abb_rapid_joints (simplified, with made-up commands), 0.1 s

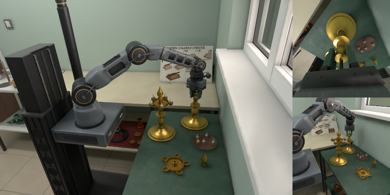R joints -28 54 60 0 65 148, 587 280 190, 0 0 -100, 86 -50 0, 31. Torso joints 486. Base. Camera 579 -804 757, -22 85 -47, 97 22 -6
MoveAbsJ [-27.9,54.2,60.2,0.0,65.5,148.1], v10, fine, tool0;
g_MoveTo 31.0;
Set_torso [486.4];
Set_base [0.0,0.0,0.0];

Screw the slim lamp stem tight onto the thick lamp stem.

MoveAbsJ [-28.0,54.1,60.6,0.0,65.3,149.6], v20, fine, tool0;
g_MoveTo 46.0;
